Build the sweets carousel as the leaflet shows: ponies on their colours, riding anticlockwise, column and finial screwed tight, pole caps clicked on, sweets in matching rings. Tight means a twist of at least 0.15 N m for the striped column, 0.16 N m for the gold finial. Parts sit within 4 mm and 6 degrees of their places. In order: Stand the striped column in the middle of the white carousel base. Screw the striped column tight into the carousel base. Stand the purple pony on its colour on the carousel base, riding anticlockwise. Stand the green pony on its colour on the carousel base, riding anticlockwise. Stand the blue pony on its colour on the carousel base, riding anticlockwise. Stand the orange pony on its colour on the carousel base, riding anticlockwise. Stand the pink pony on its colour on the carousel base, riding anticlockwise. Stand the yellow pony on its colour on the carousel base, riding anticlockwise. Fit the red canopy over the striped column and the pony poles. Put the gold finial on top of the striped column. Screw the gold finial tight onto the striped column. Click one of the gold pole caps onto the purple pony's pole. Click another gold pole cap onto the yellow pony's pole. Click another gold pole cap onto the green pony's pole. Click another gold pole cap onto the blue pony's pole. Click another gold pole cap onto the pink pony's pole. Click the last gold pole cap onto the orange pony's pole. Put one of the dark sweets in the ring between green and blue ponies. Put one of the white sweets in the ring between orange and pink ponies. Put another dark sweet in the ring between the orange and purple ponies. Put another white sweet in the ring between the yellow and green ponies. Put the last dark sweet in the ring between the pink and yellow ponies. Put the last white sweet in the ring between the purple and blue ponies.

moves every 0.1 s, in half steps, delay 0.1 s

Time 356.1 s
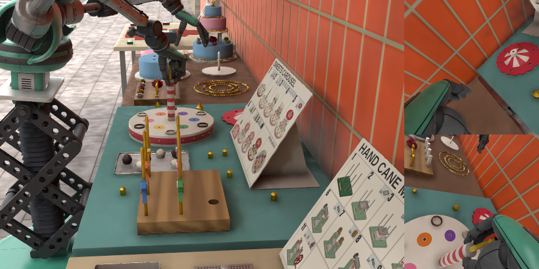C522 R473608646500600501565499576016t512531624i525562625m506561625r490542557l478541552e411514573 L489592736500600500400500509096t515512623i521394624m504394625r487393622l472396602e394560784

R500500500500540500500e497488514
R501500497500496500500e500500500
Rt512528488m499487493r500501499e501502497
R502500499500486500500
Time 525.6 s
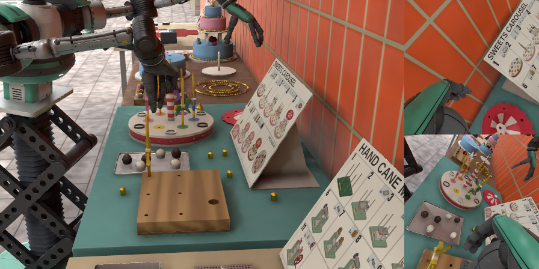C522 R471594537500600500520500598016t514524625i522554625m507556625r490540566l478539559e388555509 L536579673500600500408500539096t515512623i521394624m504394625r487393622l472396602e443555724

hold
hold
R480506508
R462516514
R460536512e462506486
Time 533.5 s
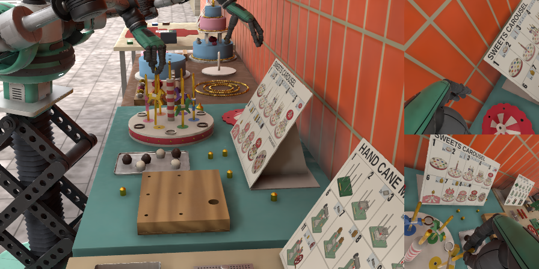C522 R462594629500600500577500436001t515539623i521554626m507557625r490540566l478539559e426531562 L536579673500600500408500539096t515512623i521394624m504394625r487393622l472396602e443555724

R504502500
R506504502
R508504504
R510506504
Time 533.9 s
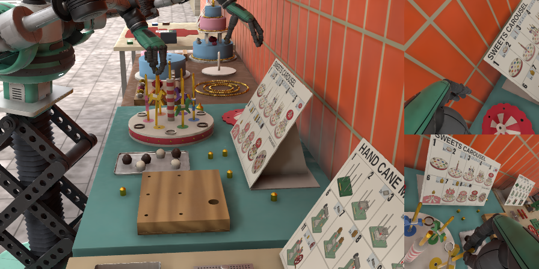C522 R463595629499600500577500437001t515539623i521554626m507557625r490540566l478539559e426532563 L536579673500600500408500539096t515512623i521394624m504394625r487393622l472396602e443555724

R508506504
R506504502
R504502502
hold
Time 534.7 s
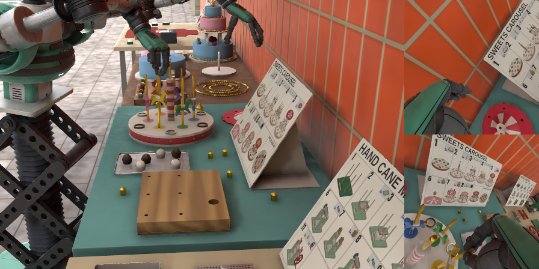C522 R465596630500600500577500437001t515539623i521554626m507557625r490540566l478539559e427533564 L536579673500600500408500539096t515512623i521394624m504394625r487393622l472396602e443555724

hold
R500500500
R500502500
R500504500
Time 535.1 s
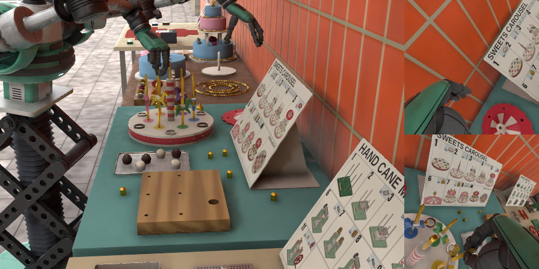C522 R465596630500600500577500437001t515539623i521554626m507557625r490540566l478539559e427533564 L536579673500600500408500539096t515512623i521394624m504394625r487393622l472396602e443555724

R500506500
R500506500
R500504500
hold
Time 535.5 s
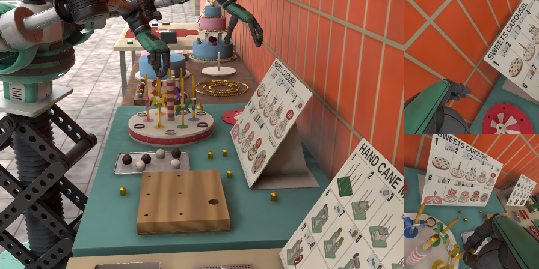C522 R465597630499600500577500437001t515539623i521554626m507557625r490540566l478539559e427533564 L536579673500600500408500539096t515512623i521394624m504394625r487393622l472396602e443555724

hold
R492508498500502500500
R486516498500504500500
R486522498500504500500
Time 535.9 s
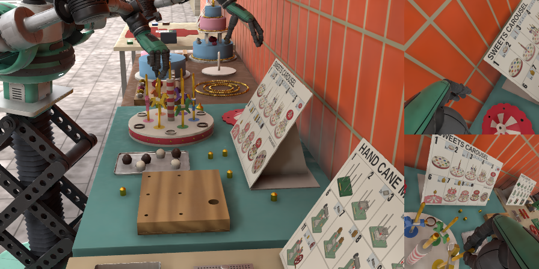C522 R465599629499600500577500436001t515539623i521554626m507557625r490540566l478539559e427534564 L536579673500600500408500539096t515512623i521394624m504394625r487393622l472396602e443555724

R490524500500504500500
R494522500500504500500
R498518500e502504502
R500510498e500500500
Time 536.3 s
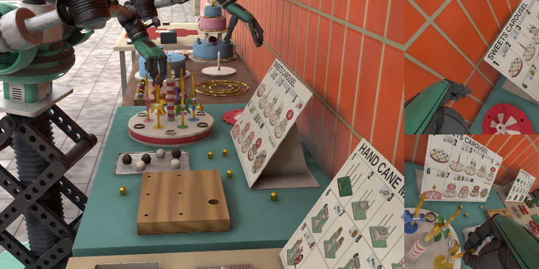C522 R463603629500600500575500434002t515539623i521554626m507557625r490540566l478539559e428536564 L536579673500600500408500539096t515512623i521394624m504394625r487393622l472396602e443555724

Re498494500
hold
hold
hold
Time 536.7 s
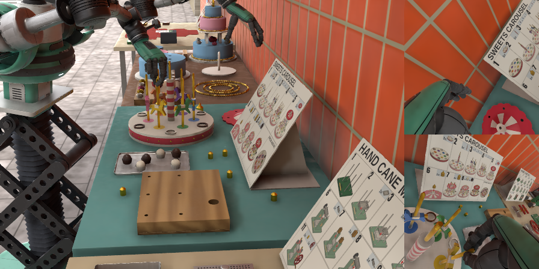C522 R463604629500600500575500434001t515539623i521554626m507557625r490540566l478539559e428535565 L536579673500600500408500539096t515512623i521394624m504394625r487393622l472396602e443555724

Rt500494500i500503500m500499500
Rm500499500
Rt501494500m500500499
Rt500492501i500499500m500501500
Rt499490501m500501500
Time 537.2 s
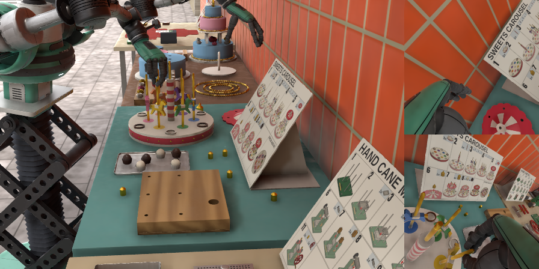C522 R463604629500600500575500434008t515534623i521557626m507556625r490540566l478539559e428535565 L536579673500600500408500539096t515512623i521394624m504394625r487393622l472396602e443555724

Rt498490501
Rt498491500
hold
hold
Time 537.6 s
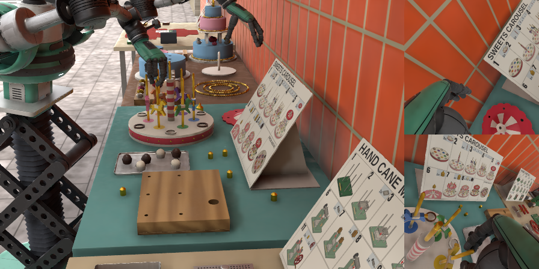C522 R463604629500600500575500434018t514523624i521555626m507557625r490540566l478539559e428535565 L536579673500600500408500539096t515512623i521394624m504394625r487393622l472396602e443555724

hold
hold
R502498498
R504496496
R504480496
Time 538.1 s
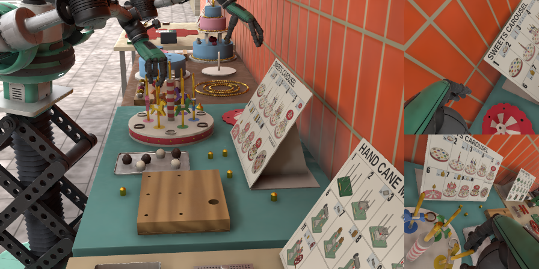C522 R463604629500600500575500434021t513520624i521555626m507557625r490540566l478539559e428535565 L536579673500600500408500539096t515512623i521394624m504394625r487393622l472396602e443555724

R502464498
R500458500
R498466500
R498478500
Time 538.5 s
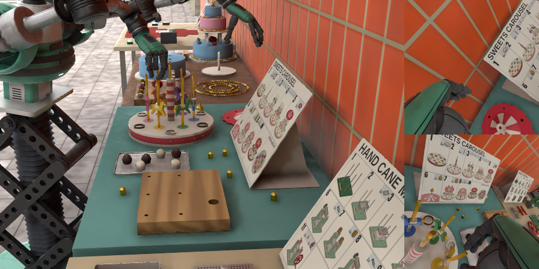C522 R464598629500600500575500434021t513520624i521555626m507557625r490540566l478539559e427533564 L536579673500600500408500539096t515512623i521394624m504394625r487393622l472396602e443555724

hold
hold
hold
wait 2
L500496492494498500500
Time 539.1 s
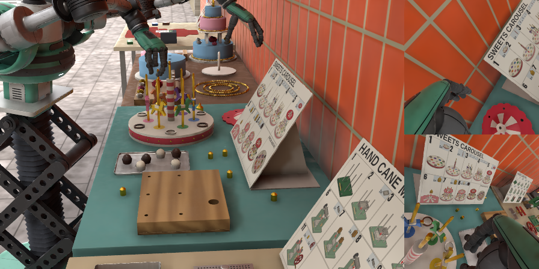C522 R464596629500600500575500434021t513520624i521555626m507557625r490540566l478539559e427532563 L536579673500600500408500539096t515512623i521394624m504394625r487393622l472396602e443555724

L502488474482496500500
L502474446462492500500
L504456420440486500500e502504500
L502432400418480506500e496504504
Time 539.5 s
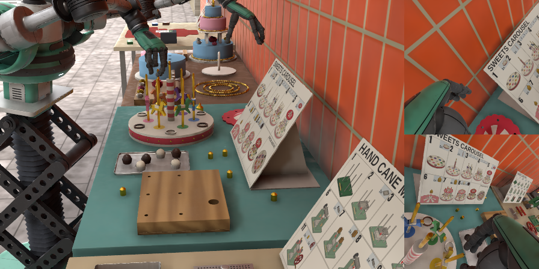C522 R464596629500600500575500434021t513520624i521555626m507557625r490540566l478539559e427532563 L536576665500598482406507534096t515512623i521394624m504394625r487393622l472396602e444556723

L500402392398476512500e498504504
L498370396380474522500e498508504
L498344414366474535500e498510504
L500324442356476547500e500512502
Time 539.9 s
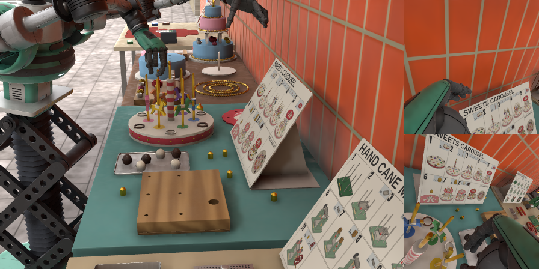C522 R463596629500600500575500434021t513520624i521555626m507557625r490540566l478539559e427532563 L536558645500571429402514514096t515512623i521394624m504394625r487393622l472396602e444557724

L506316480350480557500e500510502
L514324522348486563500e500514502
L524344558350492567500e500510502
L532376582358498567500
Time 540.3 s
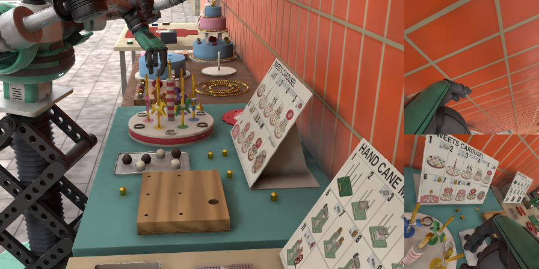C522 R463596629500600500575500434021t513520624i521555626m507557625r490540566l478539559e427532563 L538514640505467406403477503096t515512623i521394624m504394625r487393622l472396602e443558724

L536410596370500563500
L536444594384502556500
L532470586402504548500
L526490568422504536500
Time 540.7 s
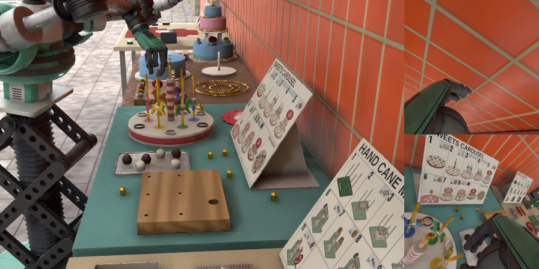C522 R464596629500600500575500434021t513520624i521555626m507557625r490540566l478539559e427532563 L546496660531413461418455536096t515512623i521394624m504394625r487393622l472396602e443560724

L518498548446502524500
L510500524470502514500
hold
hold
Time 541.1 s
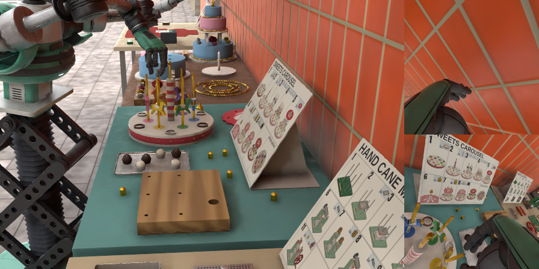C522 R464596629500600500575500434021t513520624i521555626m507557625r490540566l478539559e427532563 L550496670544411490427457553096t515512623i521394624m504394625r487393622l472396602e443562724

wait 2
L500500500500500500500
L500500502496500502500
L504502512484500508500
L512508528466502516500
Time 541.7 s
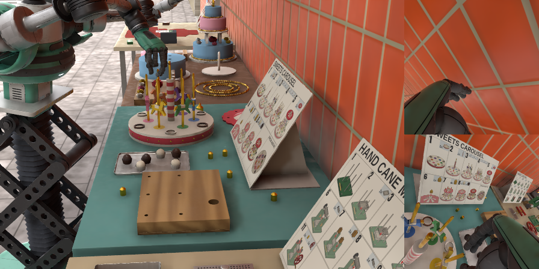C522 R464596629500600500575500434021t513520624i521555626m507557625r490540566l478539559e427532563 L550496670545411491427458553096t515512623i521394624m504394625r487393622l472396602e443562724

L520520546444504528500e498504502
L526536560422506540500e498500504
L528556568402506548500e496500506
L528584568386504556500e498506502
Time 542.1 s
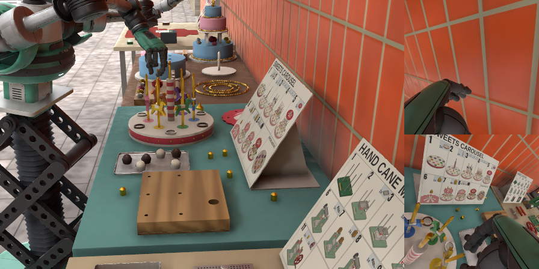C522 R464596629500600500575500434021t513520624i521555626m507557625r490540566l478539559e427532563 L555501681564427525437470572096t515512623i521394624m504394625r487393622l472396602e443562725

L522612558374502565500e498508502
L508634542366496569500e498508502
L486644526366488573500e498506504
L464646506370480577500e498504504
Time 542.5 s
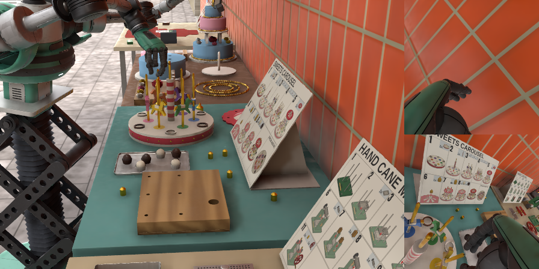C522 R463596629500600500575500434021t513520624i521555626m507557625r490540566l478539559e427532563 L559528693580501559441514580096t515512623i521394624m504394625r487393622l472396602e442564725

L442640486378474578500e498506502
L424626468390470578500e498502502
L412604458406468574500e496502504
L408582458422468570500e500498502
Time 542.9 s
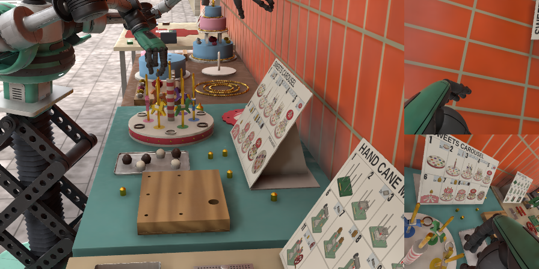C522 R464596629500600500575500434021t513520624i521555626m507557625r490540566l478539559e427532563 L546558689548580536417530547096t515512623i521394624m504394625r487393622l472396602e442565726

L414560460440472564500e500502500
L426540468456478552500
L444524476472484538500
L466512486484490524500
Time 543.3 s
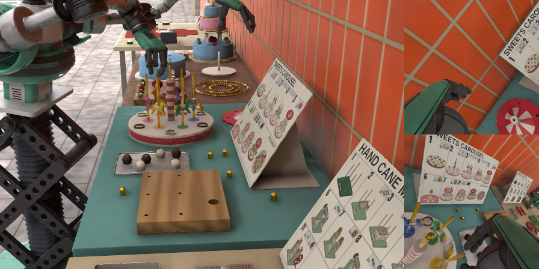C522 R463596629500600500575500434021t513520624i521555626m507557625r490540566l478539559e427532563 L530570681511599507403509524096t515512623i521394624m504394625r487393622l472396602e441565727

L486502494
L496500498498498504500
L500498500
hold
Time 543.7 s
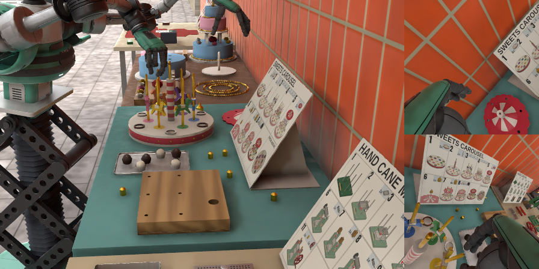C522 R463596629500600500575500434021t513520624i521555626m507557625r490540566l478539559e427532563 L525572679500600500402500519096t515512623i521394624m504394625r487393622l472396602e441566727

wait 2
Li501500500r500507501l500501501
Li502500500m501500500r500533498l501518507
L500500500m502500500r502562474l505549500
Li502500500r502556453l507563474
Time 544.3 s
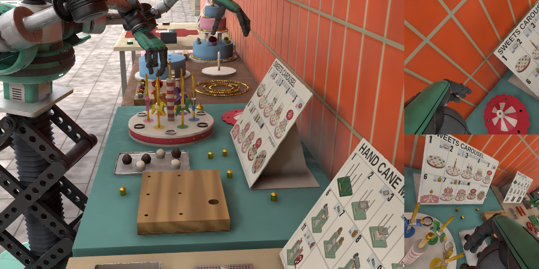C522 R463596629500600500575500434021t513520624i521555626m507557625r490540566l478539559e427532563 L525571679500600500402500519096t515512623i522395624m504394625r487404623l472400604e441566727

Lr503532452l505545454
Lr502508471l503517458
Lr500501491l500500481
Lr500500494l501500494
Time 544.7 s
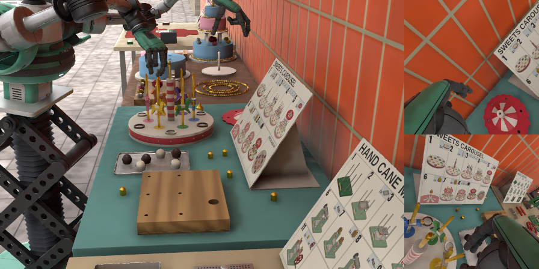C522 R463596629500600500575500434021t513520624i521555626m507557625r490540566l478539559e427532563 L525572679500600500402500519096t515512623i524395624m506394625r490460575l478462573e441566727

R500488496500496500500 L502508500t500495501i500508501m500505500l501500497
R502468490500486500500 L508528500500502500500t500490501i500514501m500511500
R508454472500476500500 L516554498500506500500t500489501i500514501m500512500
R516456444500466500500 L526580496500508500500t500487500i500511500m500512500e492526504
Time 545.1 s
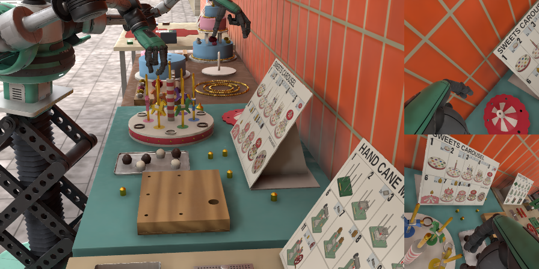C522 R464593628499600500577500437021t513520624i521555626m507557625r490540566l478539559e426531562 L526574679500600500402500520092t515508624i524403626m506399625r490460567l479461560e441567727

R522468418500460500500 L532596496500508500500t500488500i500511500m500512500e494530500
R524480406502458500500 L534602496500508500500t500487500i500511500m500512500e496532496
R526486406502460500500 L534604496500510498500t500488500i500509500m500512500e498534492
R526488406500460500500 L534604498500508498500t500495500m500505500e500534488
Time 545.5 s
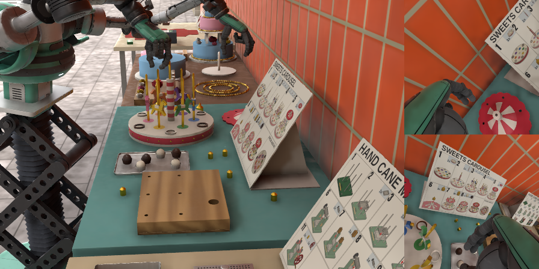C522 R467587616500600499589500455021t513520624i521555626m507557625r490540566l478539559e418531543 L531589679499600500403499524065t515494624i524416626m506412625r490460567l479461559e440572727

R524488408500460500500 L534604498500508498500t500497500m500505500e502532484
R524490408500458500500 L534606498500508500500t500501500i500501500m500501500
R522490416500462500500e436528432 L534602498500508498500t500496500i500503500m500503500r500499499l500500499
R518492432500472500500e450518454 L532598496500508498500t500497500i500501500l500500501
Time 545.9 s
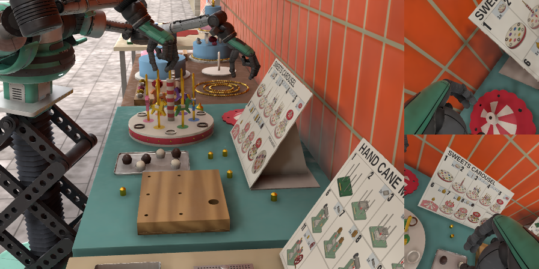C522 R473584595500600500599500486021t513520624i521555626m507557625r490540566l478539559e405536524 L538613678499600501405499531049t515486624i524422626m506421625r490460567l479461559e441579723

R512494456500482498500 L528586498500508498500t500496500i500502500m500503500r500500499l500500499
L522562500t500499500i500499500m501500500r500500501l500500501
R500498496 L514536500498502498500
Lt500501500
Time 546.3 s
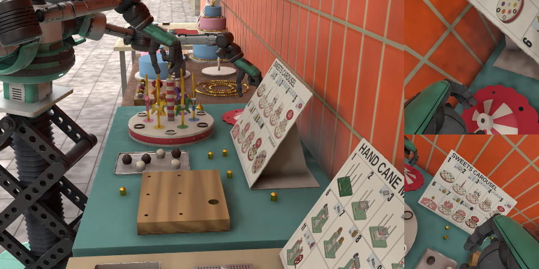C522 R475583585500600500600500500021t513520624i521555626m507557625r490540566l478539559e398539517 L544630677499600501407499536044t515483624i524424626m506424625r490460566l479461559e443584716

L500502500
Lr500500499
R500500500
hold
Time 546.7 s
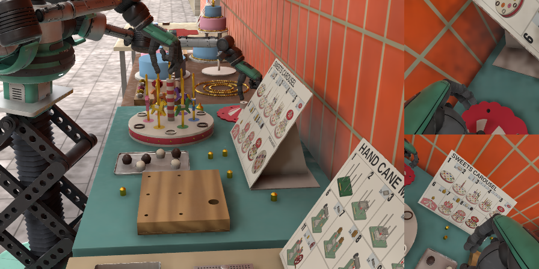C522 R475583585500600500600500500021t513520624i521555626m507557625r490540566l478539559e398539517 L545632677500600500407500536046t515484624i524423626m507423625r490460567l478461560e443584716

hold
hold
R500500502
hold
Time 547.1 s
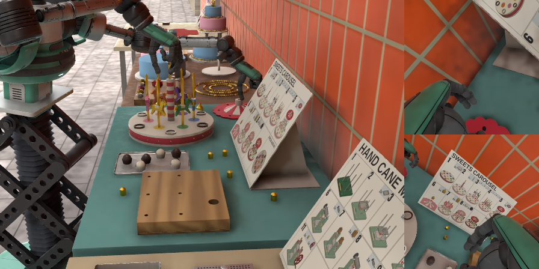C522 R475583585500600500600500500021t513520624i521555626m507557625r490540566l478539559e398539517 L545632677500600500407500536046t515484624i524423626m507423625r490460566l478461560e443584716

hold
hold
L494498516500504500500
L486496532500508500500
L476494558500514500500
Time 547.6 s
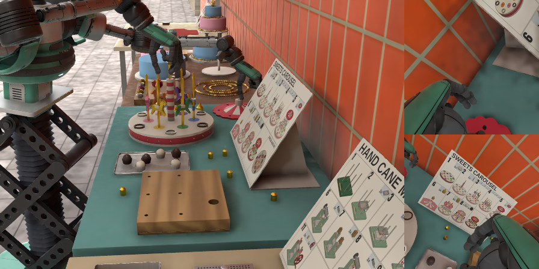C522 R475584586500600500600500500021t513520624i521555626m507557625r490540566l478539559e398539517 L544632679500600500407500538046t515484624i524423626m507423625r490460566l478461560e443585716

L470494570500518500500
L468492580500518500500
L470494572500516502500
L478494554500512502500
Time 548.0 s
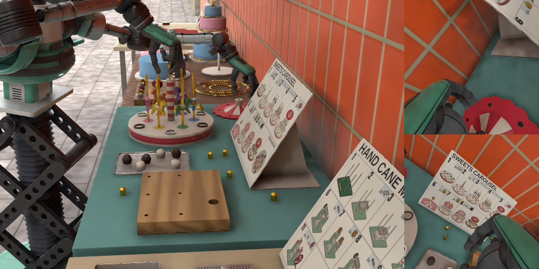C522 R475583586500600500600500500021t513520624i521555626m507557625r490540566l478539559e398539517 L539631693501600500412501548046t515484624i524423626m507423625r490460566l478461560e437584725

L486496534500508500500
L492498516
hold
L500500500
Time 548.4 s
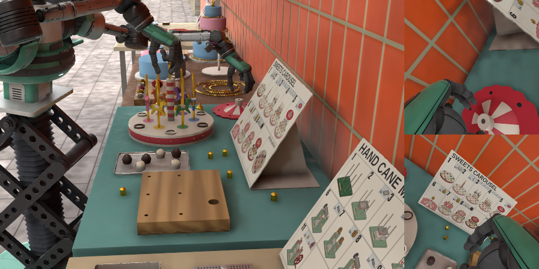C522 R475583586500600500600500500021t513520624i521555626m507557625r490540566l478539559e398539517 L536630699501600500415501552046t515484624i524423626m507423625r490460566l478461560e434584730

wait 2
L500514502t500494500i500506500m500506500
L498530502t500489500i500512500m500511500
L498546502t500488500i500513500m500512500
L500548502t500489500i500506500m500511500
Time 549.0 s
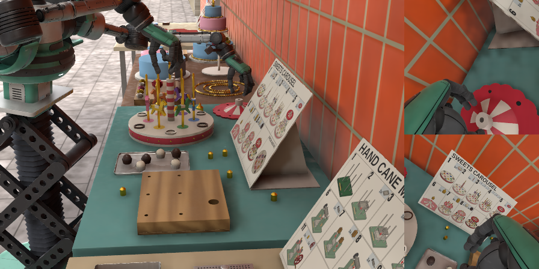C522 R475583586500600500600500500021t513520624i521555626m507557625r490540566l478539559e398539517 L536632699500600500415500552041t515481624i524426626m507425625r490460566l478461560e434585729

L500542502t500497500i500506500m500506500
L498530502i500502500m499500500
L498520502t500492497i499506498m499505497r500500499l500500499
L500508502t500489497r500500498l500500498
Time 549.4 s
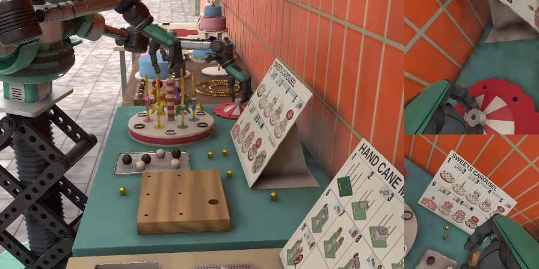C522 R475583586500600500600500500021t513520624i521555626m507557625r490540566l478539559e398539517 L536641699501600500415500552023t515474625i524436626m507435626r490460566l478461560e434587728

Lt501487497i499506498m500507498r500500497l501500497
L500500500t501487497m500507498
Lt501486497i499507499m500508498r500499498l501499498
Lt501485496r500499498l500499498
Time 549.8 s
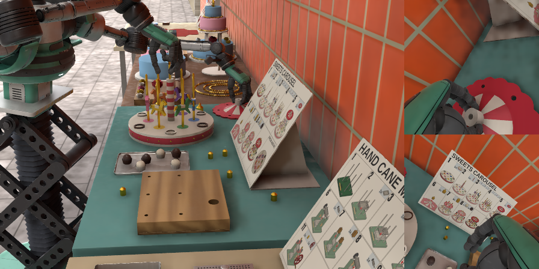C522 R475583586500600500600500500021t513520624i521555626m507557625r490540566l478539559e398539517 L536642700501600500415500552021t515472624i524437625m506435625r490460563l479461557e434588728

Lt501483495i499508498m500509497
L500490500
L500472500t501481494m500510496r500500499l500500499
L500442498500506500500t501480494i498509497m499510496r500500498e502474510
L496414496500514500500t502479494m499511496r500499498l500500498
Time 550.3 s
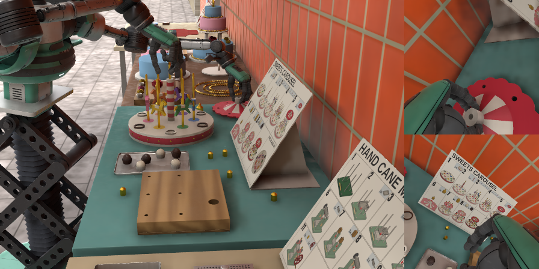C522 R476584586500600500600500500021t513520624i521555626m507557625r490540566l478539559e398539517 L536640700500600500415500552021t515472624i524438626m507435626r490459561l479460555e434587728

L490396490500522500500t502478493i498510496r500499498
L482390486500524500500m500512495l500499498
L474390478500526500500t502476492i498511496m500513495r500499498
L466394472500526502500t502475491
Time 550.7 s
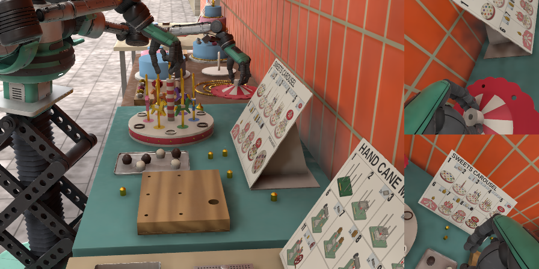C522 R475583586500600500600500500021t513520624i521555626m507557625r490540566l478539559e398539517 L534619698501600500423500564020t515472624i524438625m507436626r490458559l478459553e435581731

L456400462500528502500t502474491i498512496m499514494l501500499
L448406454498528502500t502473490r500500499
L438416448500526502500
L432424442500526502500r499499498l500499499e490480516
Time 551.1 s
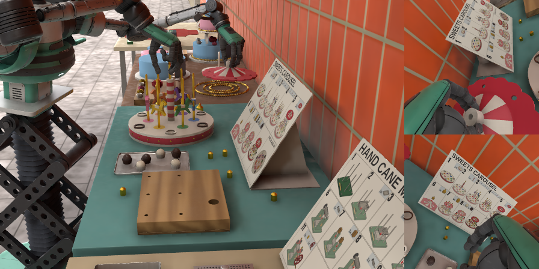C522 R476583586500600500600500500021t513520624i521555626m507557625r490540566l478539559e398539517 L526602691501600500435500576020t515472624i524438625m507436626r490457557l479459552e434576733

L428434438500526502500t502475491
L426438436498528502500
L424442434498528502500
L422442434498526500500t502476492
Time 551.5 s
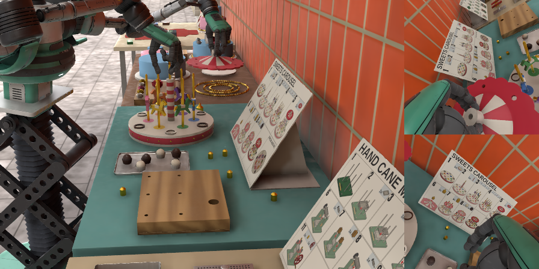C522 R475583586500600500600500500021t513520624i521555626m507557625r490540566l478539559e398539517 L510587678501600500452500588020t515471624i524438625m507435626r489457556l478458551e433572735

L422442434500526500500i498511496
L422442434500526502500m499513494
L424442434500528502500
L424442434498528502500
